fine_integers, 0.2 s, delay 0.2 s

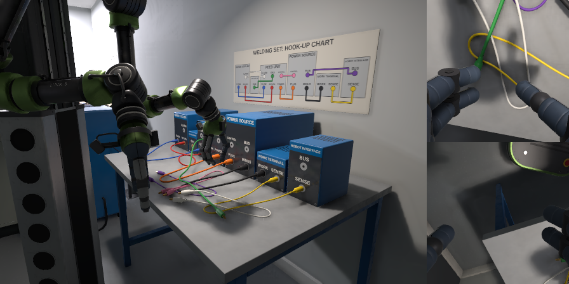R 229 -291 1002, 6 2 -100, -30 95 0, 84, tips 0 -51 145, 12 50 147, -12 50 147. L 404 45 973, 4 -8 -100, 75 66 -2, 33, tips 0 26 145, 12 -25 147, -12 -25 146. Base. Camera 362 -800 1230, 4 97 -22, 100 -4 0
22943,-29071,100160,-4667,30439,199,8446,0,-5119,14540,1151,5046,14650,-1152,5028,14682,40402,4518,97296,12669,27939,-877,3349,0,2583,14518,1152,-2458,14667,-1151,-2495,14641,0,0,0

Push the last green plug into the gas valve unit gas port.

22949,-29085,100150,-4666,30427,205,8435,0,-5145,14538,1152,5020,14611,-1151,5004,14661,41114,-2108,89341,16127,26343,-1204,3371,0,2514,14474,1152,-2516,14643,-1151,-2435,14632,13,5,-2
